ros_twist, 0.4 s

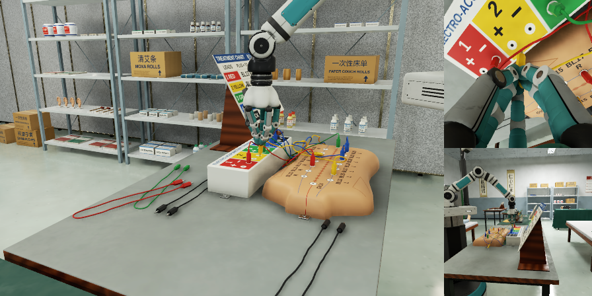R 334 531 145, 0 0 -100, -79 -62 0, 3, tips 0 -8 149, 7 0 146, 3 9 146, -7 9 149, -7 -1 150. Base. Camera -566 946 395, 91 -30 -27, -32 -95 -1

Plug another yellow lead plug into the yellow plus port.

twist: {linear: {x: -0.006, y: -0.010, z: 0.009}, angular: {x: 0.00, y: 0.00, z: -0.05}}
gripper: {position: 0.000}
thumb: {thumb_x: 0.000, thumb_y: -0.008, thumb_z: 0.005}
index: {index_x: 0.010, index_y: -0.004, index_z: 0.006}
middle: {middle_x: 0.005, middle_y: 0.008, middle_z: 0.007}
ring: {ring_x: -0.005, ring_y: 0.007, ring_z: 0.008}
little: {little_x: -0.013, little_y: -0.003, little_z: 0.009}
cmd_vel: {linear: {x: 0.000, y: 0.000}, angular: {z: 0.000}}
